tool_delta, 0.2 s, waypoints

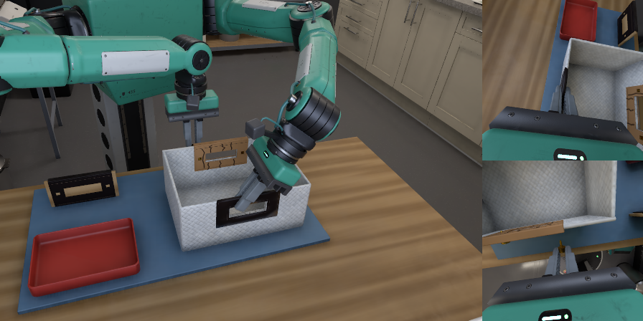R -86 494 752, 2 100 -5, -95 0 -33, 11. L 24 479 538, -54 82 -18, -32 0 95, 5. Camera 590, 3 58 81, 100 -5 0

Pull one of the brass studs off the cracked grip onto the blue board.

R489500525500500500489 L500500500500500500495
